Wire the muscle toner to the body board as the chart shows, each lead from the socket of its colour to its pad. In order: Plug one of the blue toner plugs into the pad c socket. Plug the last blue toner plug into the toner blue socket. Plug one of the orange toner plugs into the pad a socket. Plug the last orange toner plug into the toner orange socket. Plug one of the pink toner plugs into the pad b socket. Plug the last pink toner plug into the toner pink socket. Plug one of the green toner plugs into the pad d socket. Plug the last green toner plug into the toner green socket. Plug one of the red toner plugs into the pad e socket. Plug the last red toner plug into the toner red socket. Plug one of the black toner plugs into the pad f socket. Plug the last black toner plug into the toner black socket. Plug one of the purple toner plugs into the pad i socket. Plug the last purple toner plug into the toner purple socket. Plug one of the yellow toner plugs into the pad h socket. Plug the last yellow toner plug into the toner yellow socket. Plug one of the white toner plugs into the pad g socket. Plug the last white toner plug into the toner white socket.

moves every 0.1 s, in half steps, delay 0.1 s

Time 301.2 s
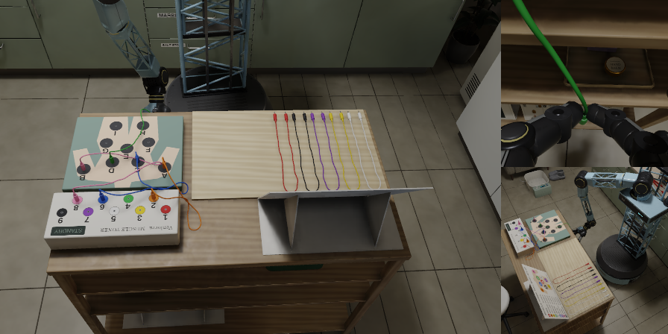C553 R428855542505570429400502495001t500487676i530595676m500511678r470595676e396696574

R486438529
R483430523
R480422513e484422503
R477412506e490410500
R476404500
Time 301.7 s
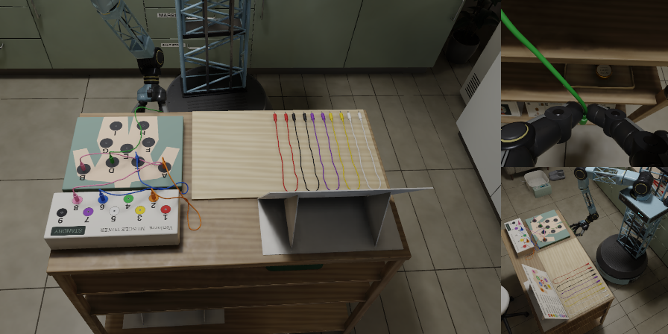C553 R423835547505570429400502495001t500487676i530595676m500511678r470595676e392676575

R473400498
R475400494
R478404489
R483406484
R489408482
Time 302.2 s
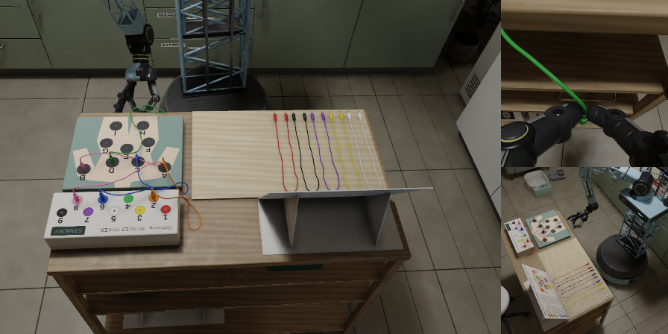C553 R416808545505570429400502495001t500487676i530595676m500511678r470595676e391647579

R492412477e520402511
R495414472e526406510
R501416467e530408511
R502416465e535410515
R504414461e537410518
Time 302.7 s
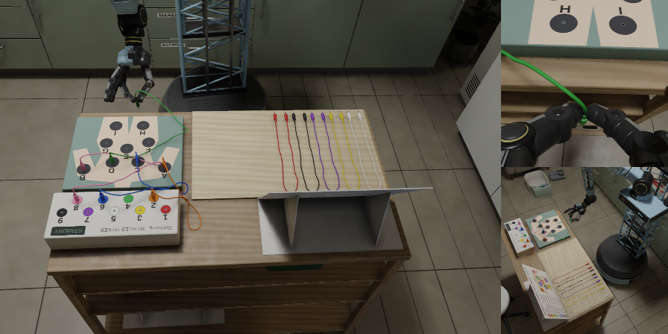C553 R416784538505570429400502495001t500487676i530595676m500511678r470595676e399621582

R505414459e542410520
R505414455e544412523
R506412450e547414527
R506410450e548416531
R507412446e548424531
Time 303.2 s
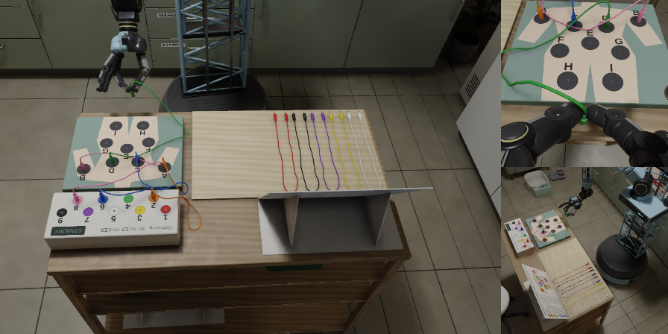C553 R417760525505570429400502495001t500487676i530595676m500511678r470595676e412597588

R507418442e545434529
R507428434e540448522
R507438430e536462512
R509452421
R510466413498500500500
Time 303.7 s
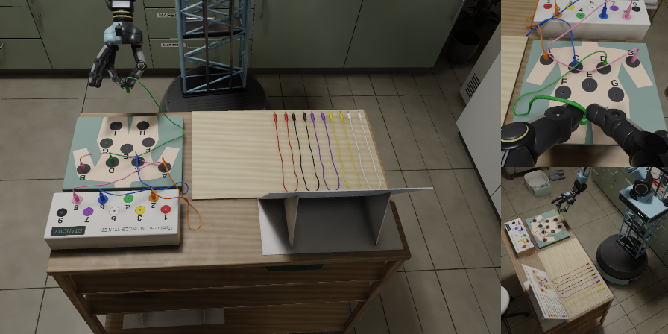C553 R419742507505570429400502495001t500487676i530595676m500511678r470595676e422584593

R511480405498500502500
R512490401498500502500
R516496398
R513498396498500502500
R513498394498502502500
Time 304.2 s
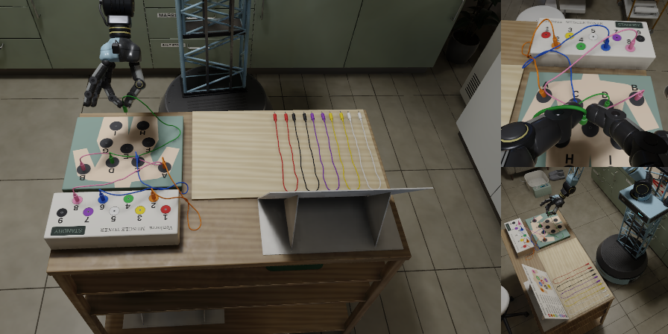C553 R422739479505569428400501494001t500487676i530595676m500511678r470595676e426589584

R513500396498502502500e528532449
R513500396
R513500396496502503500
R512502399
R512504401498500502500
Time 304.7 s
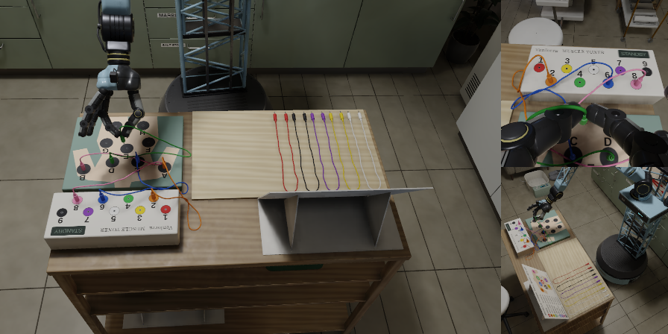C553 R425739453503569427400500495001t500487676i530595676m500511678r470595676e429597573

R509512409498500502500
R509520419
R511530431498502502500
R507536442
R507542456
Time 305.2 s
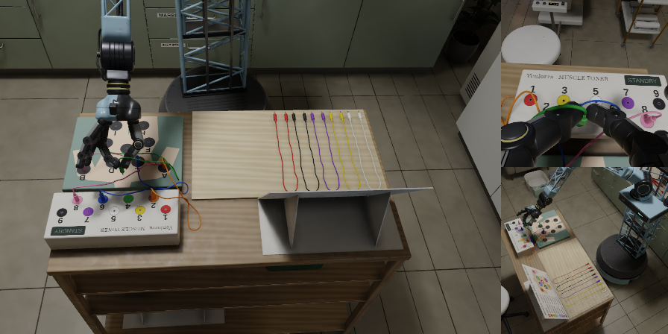C553 R428745429502569427400498496001t500487676i530595676m500511678r470595676e431615560

R503544469
R503540479
R502534486
R501524492
R499514494
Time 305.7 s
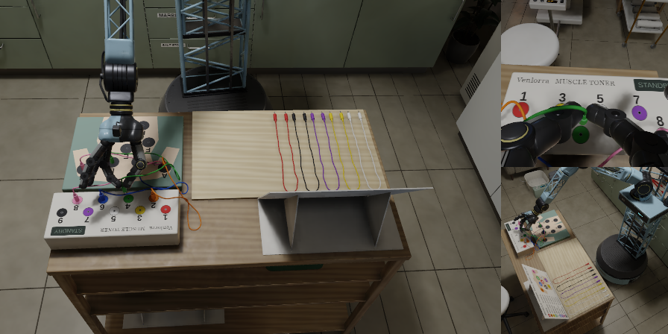C553 R428755423502568427400498496001t500487676i530595676m500511678r470595676e432625555

R500508498
hold
hold
hold
R501504504
R501512508502500502500
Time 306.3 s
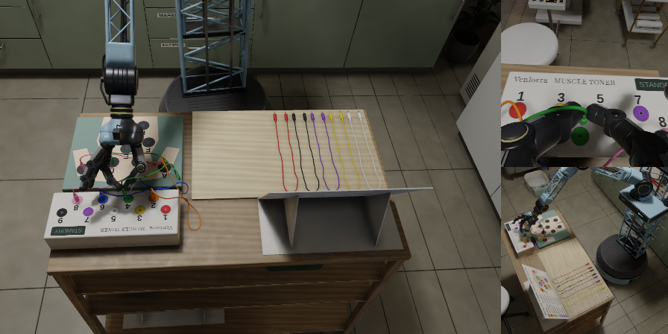C553 R428756423501568427400498496001t500487676i530595676m500511678r470595676e432626554

R502522512
R502526512504500501500
R500526510
R499522506502500500500e503510495
R501520504e503512493
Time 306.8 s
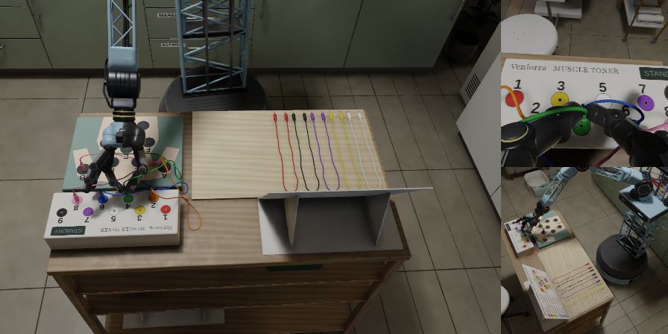C553 R428763426501570429400497496001t500487676i530595676m500511678r470595676e434629553

R500516500e503510495
R500512500
R500508500
hold
hold
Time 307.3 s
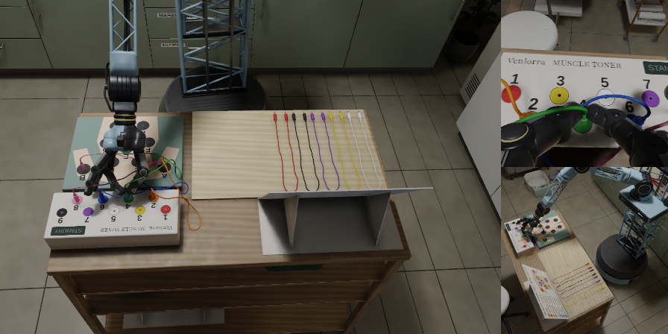C553 R428765426501570429400498496001t500487676i530595676m500511678r470595676e434630552

hold
R500504502
R500508502498500500500
R500512502
R500516502
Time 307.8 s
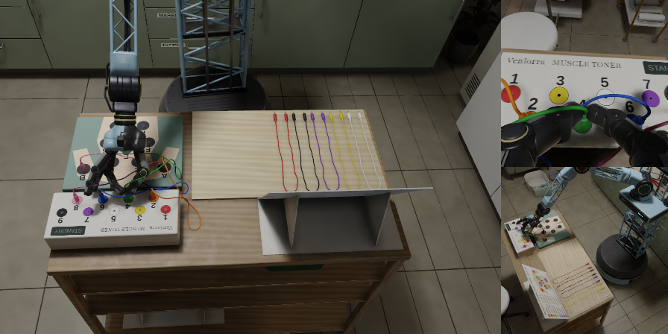C553 R428766426501569428400497496001t500487676i530595676m500511678r470595676e435631551

R500518500
R500520502500500500500
R502526502
R502528502
R500526500
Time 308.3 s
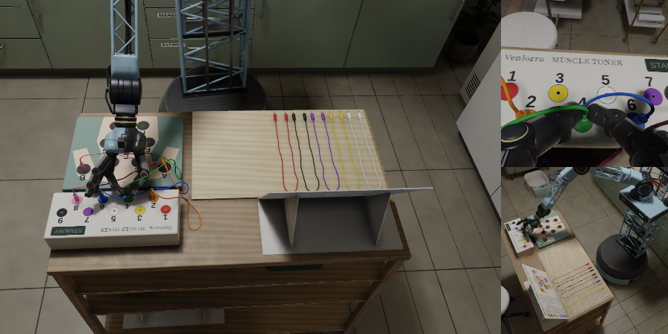C553 R428768426501569427400497496001t500487676i530595676m500511678r470595676e435633550

R500524502
hold
hold
R500512502
R500502502t500508497
R500502502t500504498i500508496m500492496r500508496
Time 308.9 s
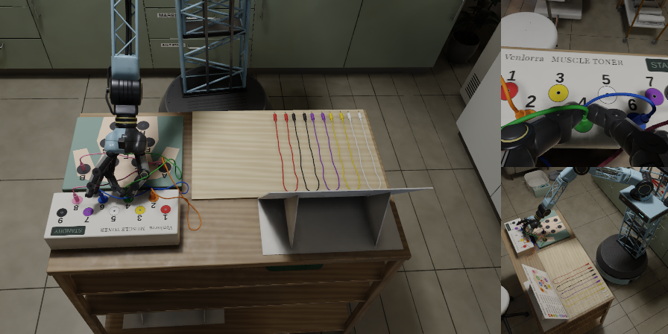C553 R428768426501569427400497496001t500487676i530595676m500511678r470595676e435633550

Rt500496499i500520489m500502498r500517491
Rt500491500i500522487m500509500r500528482
R500502500t500491500i500520487m500510500
Rt500491500i500514489m500509501r500514489
Rt500496500m500504500
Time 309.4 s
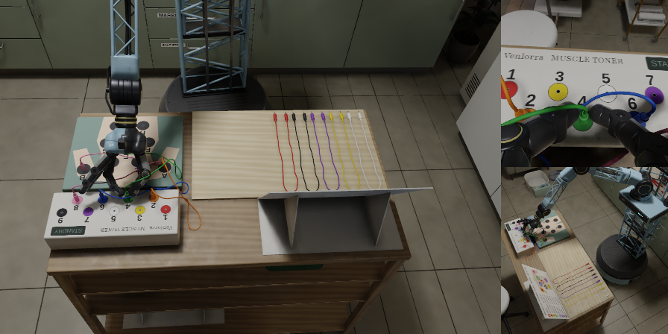C553 R428768426501569428400497496016t500479676i530619662m500519678r470621660e435633551

Rt500499500m500501500
hold
hold
R501496504t500503500m500497500
R500490510t500501500m500498500
R503482518t500504499i500497503m500494498r500498501
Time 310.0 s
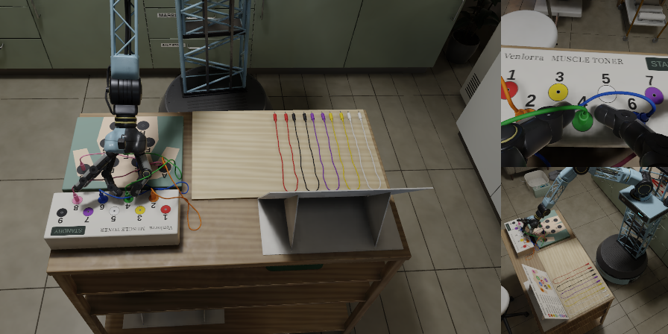C553 R428768426501569428400497496018t500478676i530625657m500520678r470624657e435631551

R506474521t500502500i500500499m500498500r500500499
R513462528t500501500i500499500m500498500r500501499
R520456535498500500500t500503499i500499501m500495499r500499501
R533456539t500501500i500503497m500499500r500501499
R548462543498500500500t500502499i500504496m500497499r500499501e556440509
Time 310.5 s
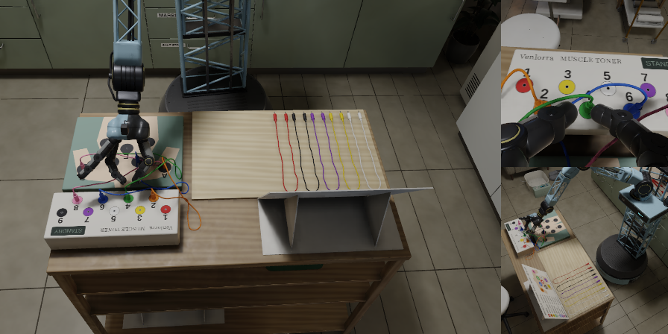C553 R432759434501568427400497496011t500481675i530620661m500515677r470624658e441618554

R563474549t500499501i500504496m500502501r500502499e572444505
R572484553498498502500t500500501i500503497m500499500r500501500e577452502
R576496556t500503499i500502498m500495498r500496504
R580506558498500502500t500506498i500497502m500491497r500492507
R585510559t500500501i500503497m500503501r500501499
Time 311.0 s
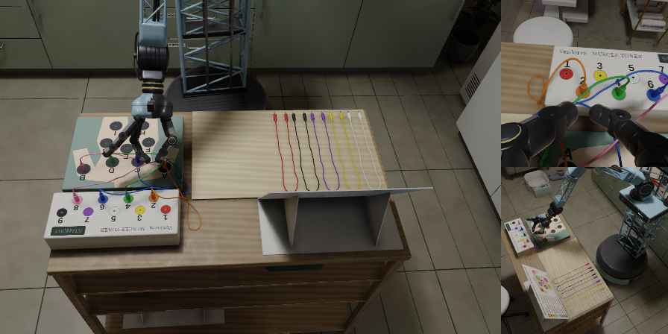C553 R450754448501567426400496495007t500482675i530619662m500513676r470623659e461606555

R587510559498500500500t500498501i500503497
R585510561i500506495e579486499
R583512561500500502500m500503501
R587510559502500502500r500503497
R585510559504500501500i500505495
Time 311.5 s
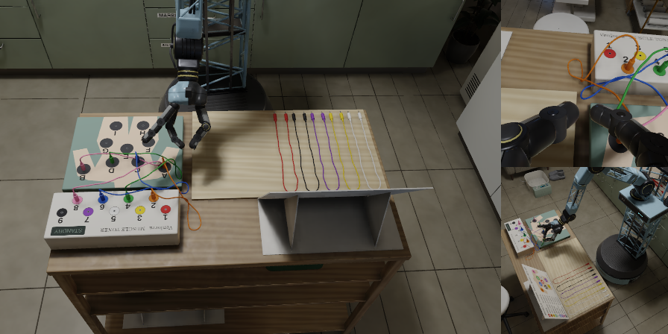C553 R474757465500566425400495495011t500481676i530617664m500516678r470623659e482601555

R583510559508500501500i500505496
R585510559511500502500r500503497
R587508559514500502500i500504497e577482522
R585508559518500501500i500505496e575480526
R582508557520500501500r500504496e572478529
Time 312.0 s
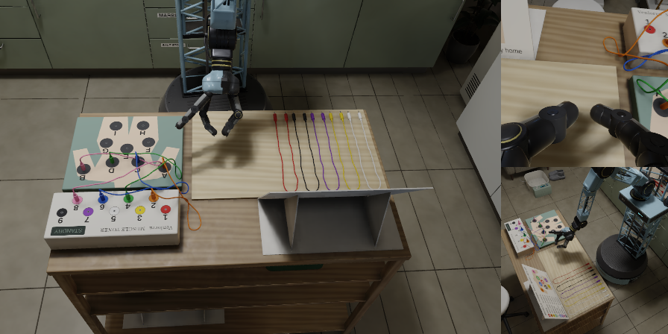C553 R495759479500572431400495495012t500481676i530621660m500516678r470622659e497598558

R582508557522500500500i500503497e570480533
R584506555524500500500
R586506557529500501500i500503497
R586506555531500501500
R584508553533502501500
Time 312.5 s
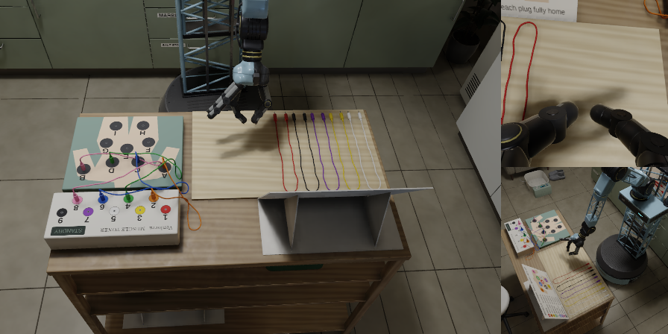C553 R520762497500586450400496494012t500481676i530622660m500516678r470622659e520592569

R579514552535500500500
R574518547535500500500
R565528540536500500500
R558536535538500500500
R547544527536500500500e526548475
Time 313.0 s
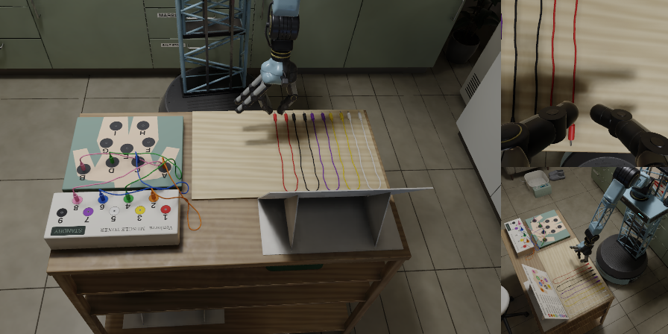C553 R541767511500598479400499494012t500481676i530622659m500516678r470622659e537596573

R538548522533500501500
R529546518522500500500
R523538515512500498500
R514526510
R507516505
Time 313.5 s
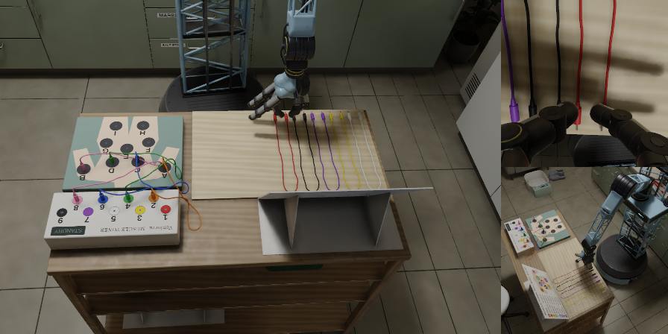C553 R550779517500600500400500494012t500481676i530622659m500516678r470622659e541607567

R505508503
hold
hold
hold
R500508502t500503500i500503497m500497500r500503498
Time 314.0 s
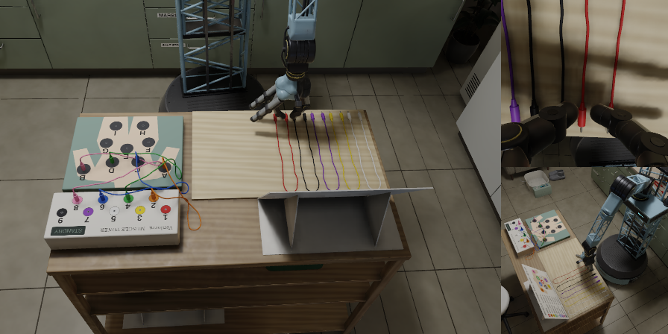C553 R550781517500600500400500494012t500481676i530622659m500516678r470622659e541608567

R500518502500498500500t500502499i500502498m500497499r500502498
R502526502t500505498i500499500m500493497r500499500
R502530500t500502500i500503497m500498500r500501499
R498526502t500501500m500499500
R493518507t500503499i500503497m500496499r500497502
